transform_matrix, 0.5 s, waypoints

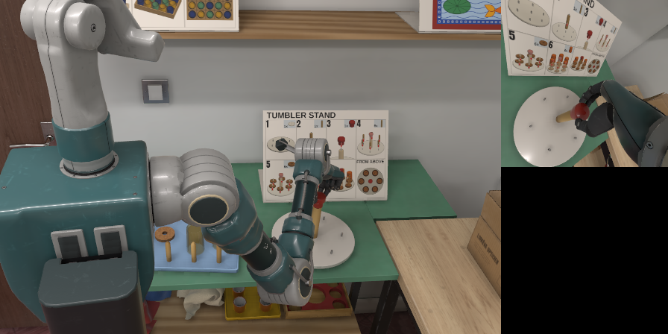R 441 -528 1070, -2 1 -100, 65 -76 -2, 30, tips 15 24 124, 24 70 125, 7 70 125, -9 41 57, -21 40 52. Base. Camera -535 -111 1867, 81 -18 -56, -19 -98 4
matrix: 0.757 0.653 -0.017 0.441 0.653 -0.757 0.010 -0.528 -0.006 -0.018 -1.000 1.070; gripper: 0.030; thumb: 0.015 0.024 0.124; index: 0.024 0.070 0.125; middle: 0.007 0.070 0.125; ring: -0.009 0.041 0.057; little: -0.021 0.040 0.052
base: 0.000 0.000 0.000

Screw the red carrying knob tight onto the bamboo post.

matrix: 0.934 -0.356 -0.025 0.442 -0.356 -0.934 0.012 -0.528 -0.028 -0.002 -1.000 1.070; gripper: 0.016; thumb: 0.017 0.045 0.118; index: 0.023 0.059 0.122; middle: 0.006 0.059 0.121; ring: -0.011 0.043 0.056; little: -0.021 0.040 0.051
